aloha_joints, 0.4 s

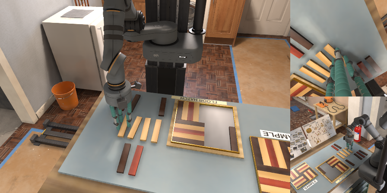R joints 66 -71 43 104 -10 39 -5, 501 -114 32, 0 0 -100, 0 -100 0, 35. Torso joints 821. Base. Camera 1062 117 667, -75 -17 -64, -19 98 -4
[1.151, -1.231, 0.756, 1.808, -0.181, 0.673, -0.086, 0.28, 0.821, 0.000, 0.000, 0.000]

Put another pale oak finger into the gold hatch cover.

[1.096, -1.250, 0.674, 1.821, -0.204, 0.755, -0.036, 0.20, 0.821, 0.000, 0.000, 0.000]
